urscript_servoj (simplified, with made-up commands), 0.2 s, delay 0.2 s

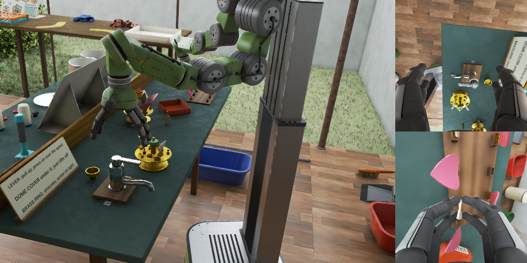R joints 70 21 34 26 126 116 -88, 175 -652 61, -33 12 -94, -88 32 35, 2, tips 18 -9 147, 18 10 147, -18 9 147, -18 -9 147. L joints 30 8 69 41 105 165 -121, 500 435 294, 0 0 -100, 96 -28 0, 126, tips 18 74 147, 18 -74 147, -18 -74 147, -18 74 147. Torso joints 817. Base. Camera 422 1431 796, -12 -89 -43, -99 11 6
right: servoj([1.2230, 0.3619, 0.6006, 0.4577, 2.1973, 2.0253, -1.5420])
right: rq_move(250)
right: set_thumb([0.018, -0.009, 0.147])
right: set_index([0.018, 0.010, 0.147])
right: set_middle([-0.018, 0.009, 0.147])
right: set_ring([-0.018, -0.009, 0.147])
left: servoj([0.5195, 0.1403, 1.1987, 0.7240, 1.8350, 2.8746, -2.1086])
left: rq_move(0)
left: set_thumb([0.018, 0.074, 0.147])
left: set_index([0.018, -0.074, 0.147])
left: set_middle([-0.018, -0.074, 0.147])
left: set_ring([-0.018, 0.074, 0.147])
set_torso([0.817])
set_base([0.000, 0.000, 0.0000])

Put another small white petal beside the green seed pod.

right: servoj([1.2116, 0.2869, 0.7554, 0.4649, 2.1226, 2.1543, -1.6316])
right: rq_move(255)
right: set_thumb([0.018, 0.003, 0.141])
right: set_index([0.018, -0.008, 0.138])
right: set_middle([-0.018, -0.009, 0.138])
right: set_ring([-0.018, 0.008, 0.138])
left: servoj([0.5201, 0.1408, 1.1978, 0.7243, 1.8355, 2.8743, -2.1088])
set_base([0.000, 0.000, 0.0002])
